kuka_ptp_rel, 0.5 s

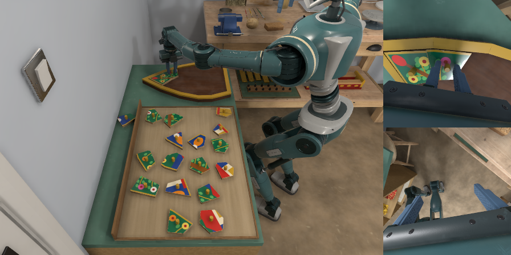R joints -13 122 31 114 -56 90 -144, 356 -323 290, 0 0 -100, 0 -100 0, 110. L joints 81 24 -84 43 -97 85 -5, 630 257 47, 1 0 -100, -41 -91 0, 27. Torso joints 305. Base. Camera -256 1040 801, 49 -51 -71, -73 -69 0

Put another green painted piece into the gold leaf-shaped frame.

L: PTP_REL {A1 1.83, A2 3.83, A3 0.46, A4 5.54, A5 0.54, A6 2.56, A7 1.60}
L: GRIP(28.1)
